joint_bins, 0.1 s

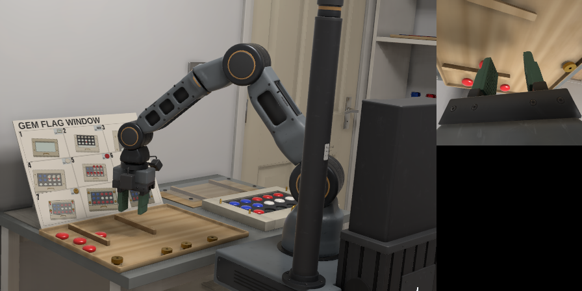R joints -29 30 102 0 48 90, 464 223 81, 0 -1 -100, -87 -49 1, 43. Torso joints 471. Base. Camera -876 1196 561, 72 -67 -18, -67 -74 7

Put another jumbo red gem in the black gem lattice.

120 138 111 128 135 148 115 128 128 128 128
